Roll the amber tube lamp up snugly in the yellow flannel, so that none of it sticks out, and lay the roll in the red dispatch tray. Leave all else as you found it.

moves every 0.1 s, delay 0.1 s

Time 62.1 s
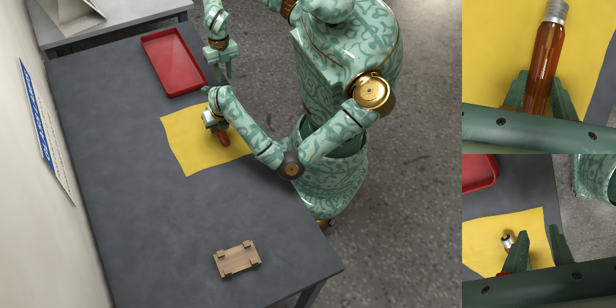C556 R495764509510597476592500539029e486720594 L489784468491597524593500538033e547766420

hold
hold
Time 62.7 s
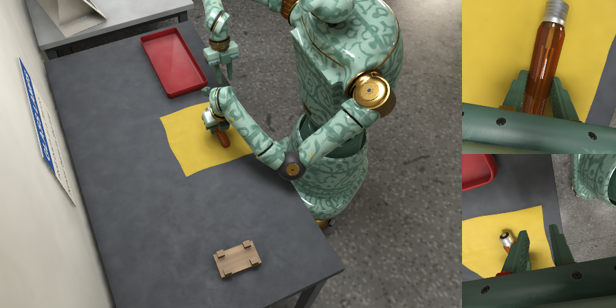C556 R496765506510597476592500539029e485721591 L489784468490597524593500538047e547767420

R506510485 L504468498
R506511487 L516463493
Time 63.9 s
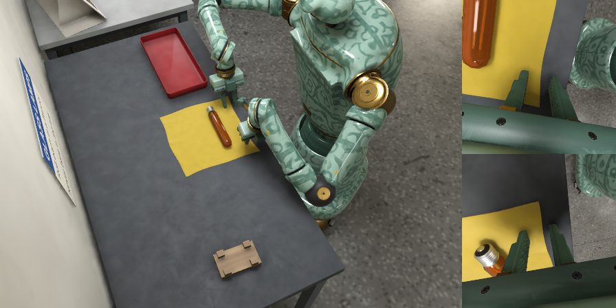C556 R500784496509596475592501538029e482731581 L518785455490597524592500538031e567768398

hold
hold
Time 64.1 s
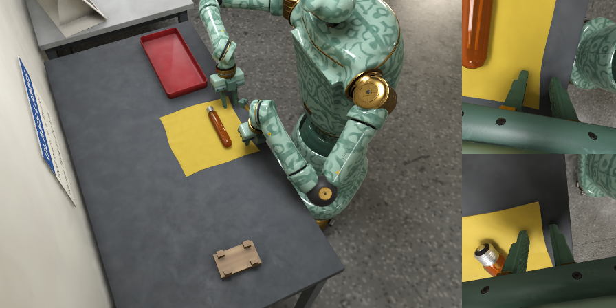C556 R500784496508596475592502538029e482731581 L518785455489597523593501538031e567768398

R501506501 L500502500
R501503501501500498471 L500501500501499499469
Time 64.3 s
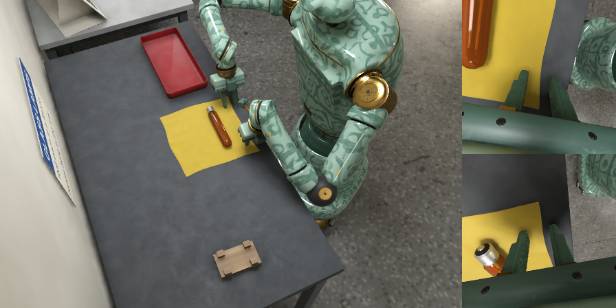C556 R500784496508596475592502538030e482731581 L518785455489597523593501538031e567768398

R501502501
R502502501 L501501501500500499500
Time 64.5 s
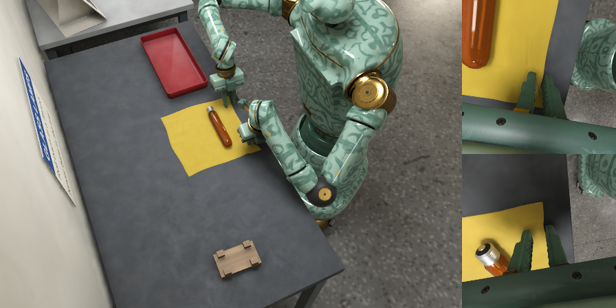C556 R499784496509596475592502538002e482731581 L517784455489596524592501539002e567768398

hold
hold
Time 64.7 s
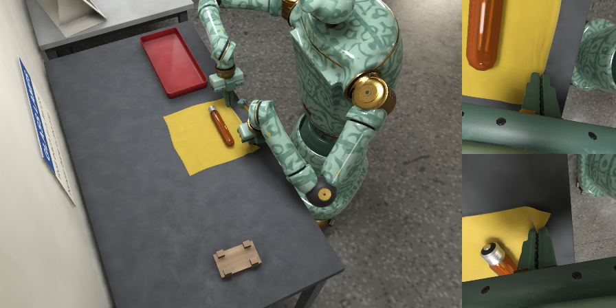C556 R499784496509596475592502538002e482731581 L517784455489597524592501539002e567768398

hold
hold
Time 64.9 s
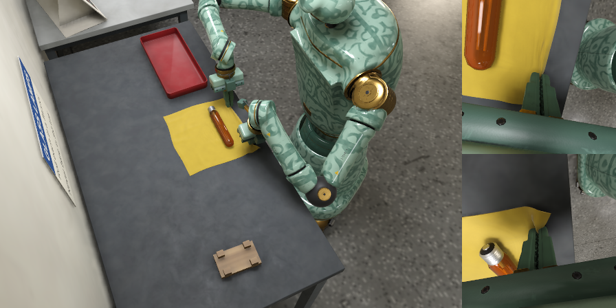C556 R499784496509596475592501538002e482731581 L517784455489597524592501539002e567768398

hold
L502501501
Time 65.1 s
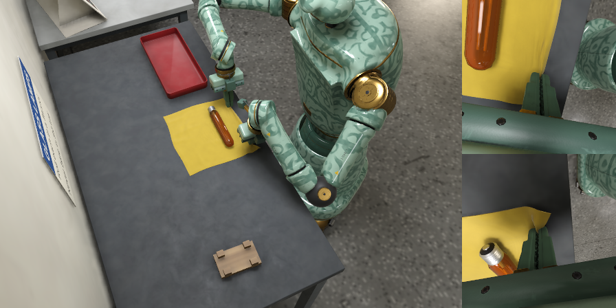C556 R499784496509596475592501538002e482731581 L517784455489597524592501539002e567768398

L501500501
R499493500 L498491500
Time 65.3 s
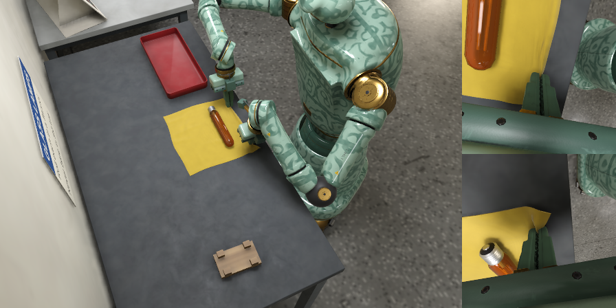C556 R499784496509596475592501538002e482731581 L517784455489597524592501539002e567768398

R493481498 L493480498
R486474495 L487474495
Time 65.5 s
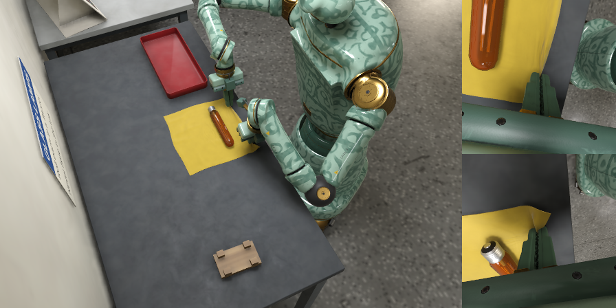C556 R498780496510596476592500538002e481729580 L516780455490597524592500538002e564764397

R483476493 L483475493e485481500
R478480492 L478479491
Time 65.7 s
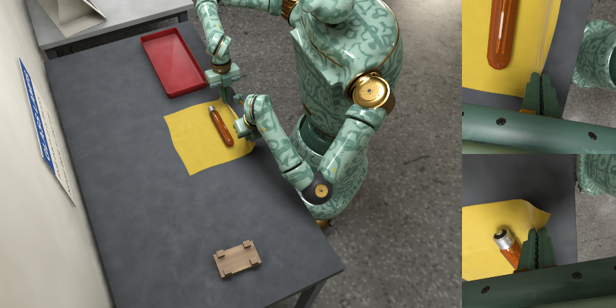C556 R495776495510597476592500538002e481727580 L513776454490597524592500538002e563761396

R474485490 L473484489
R472492489 L470492488
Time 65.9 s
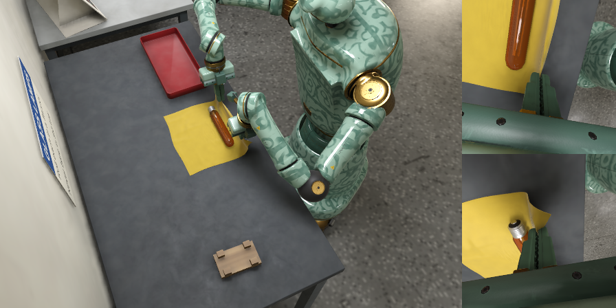C556 R489771492510596476592500538002e481723577 L506771451490597524592500538002e558756397

R470498488 L469499488
R469504488 L470505488
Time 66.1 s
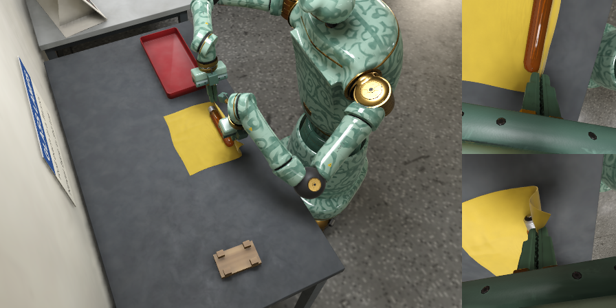C556 R482771489510596476592500539002e480723574 L499771448491597524592499538002e555755399

R470509488 L472510489
R478514491 L479514492
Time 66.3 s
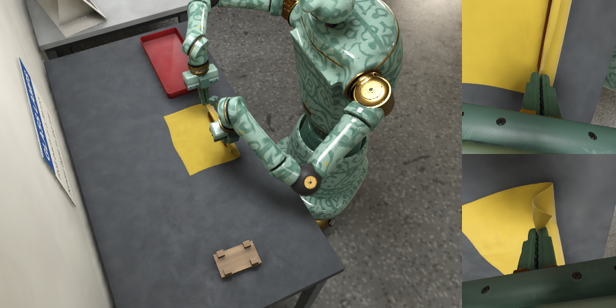C556 R475772486511596476592500539002e480723571 L493773445491597524592499538002e553756402

R488517496500500501511 L488517495500500501511
R495513499 L495513498e501514510
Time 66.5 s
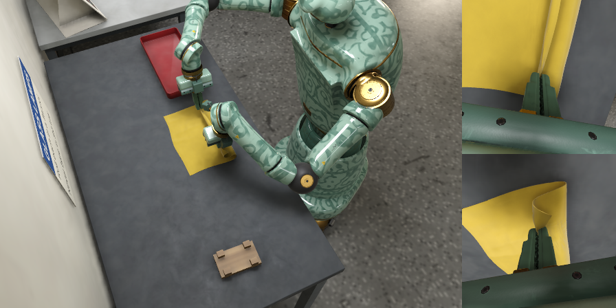C556 R472776485510597476592500539012e480725569 L490776444490597524592500538007e553759404

R497506499 L497507499
R497502499 L498502499
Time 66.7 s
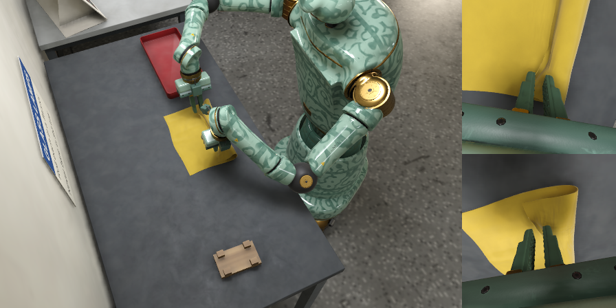C556 R471778485510597476592500539013e480726569 L489778444490597524592500538013e553761406

R498500499500500500503 L498500499499500500504
R499499499
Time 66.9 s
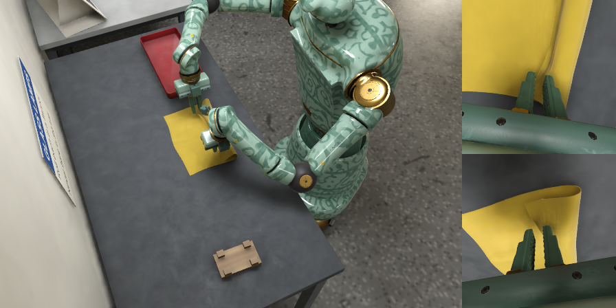C556 R471778485510597476592500539016e480726569 L489778443490597524592500538017e552761406

L499499500
R499489499 L499489499
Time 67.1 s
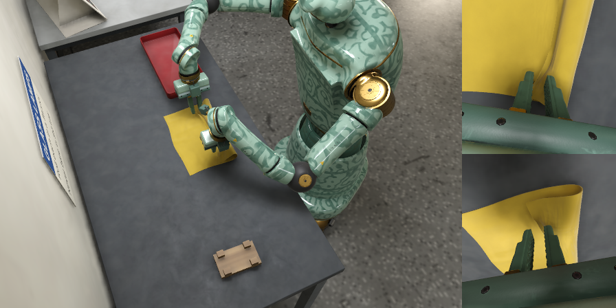C556 R470778485510597476592500539016e480726568 L489778443490597523592500538017e552761406

R498477499 L498477499
R499480500 L499480500
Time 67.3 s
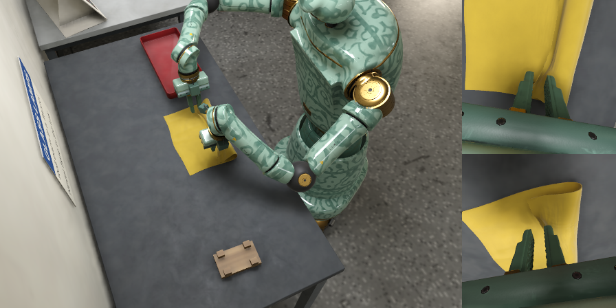C556 R470775484510597476592500539016e480725568 L488775443490597523592500538017e551759406

R500492500
L500499500
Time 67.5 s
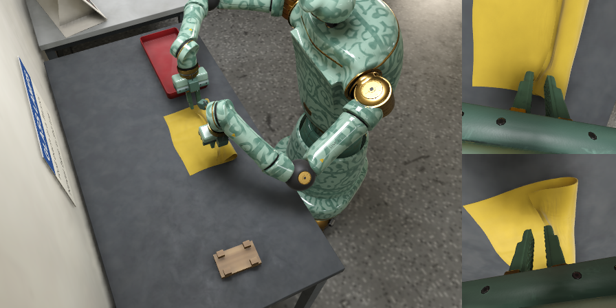C556 R470771484510597476592500539016e480722568 L488772443490597523592500538017e550755405

hold
hold
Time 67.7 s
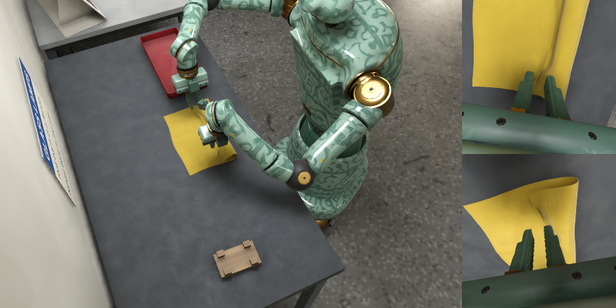C556 R470771484510597476592500539016e480722568 L488772443490597523592500538017e550755404

hold
R501499500
hold
R501499501
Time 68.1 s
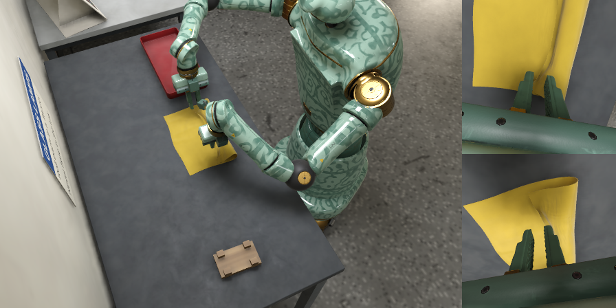C556 R470771484510597476592500539016e480722568 L488772443490597523592500538017e550755404

R501499501
hold
hold
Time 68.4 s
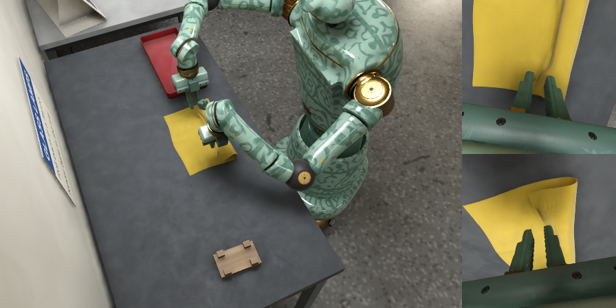C556 R470771484510597476592500539016e480722568 L488772443490597523592500538017e550755405

R490490516500501500540 L500489505498488506500
R478481532500501500540 L499478510496475512500
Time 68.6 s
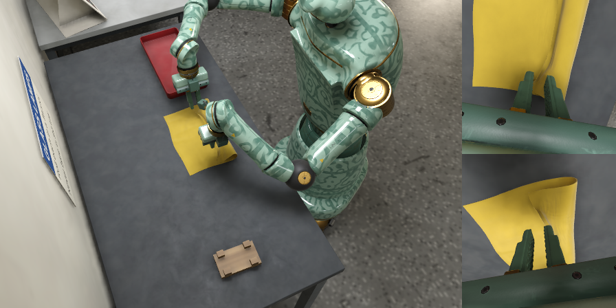C556 R470771485510597476592500539016e480722568 L488771443489597523591501541017e550755405

R470480535500500500540 L500474512494470514500e499490495
R464486530500499500513 L500476510493470514540e495484497
